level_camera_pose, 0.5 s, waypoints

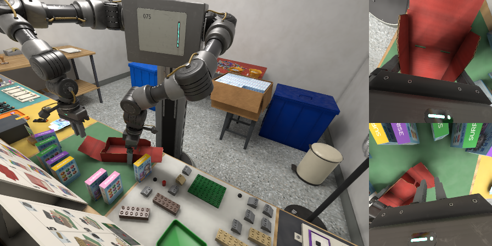R -402 478 562, 3 100 -1, -91 3 41, 20. L -193 579 570, -14 99 0, 2 0 -100, 108. Base. Camera 592, 5 57 82, 100 -8 0
R400620390503600499409503541020 L452645393486599500502500400108 B500500500

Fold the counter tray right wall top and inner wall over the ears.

R393632390518598500402518497020 L452645392486599500502500400103
